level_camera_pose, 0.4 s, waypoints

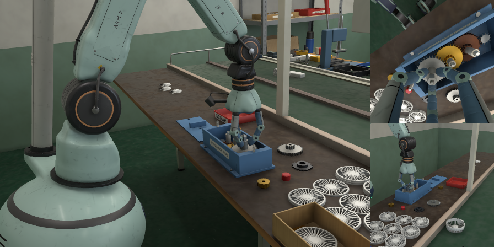R 138 391 946, 0 100 0, 63 0 78, 18, tips 0 -17 146, 15 8 147, -15 8 147. Camera 466, -2 33 94, 100 7 0
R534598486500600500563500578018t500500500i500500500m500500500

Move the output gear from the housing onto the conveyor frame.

R534587486500600500563500578003t500512494i484491491m518490490
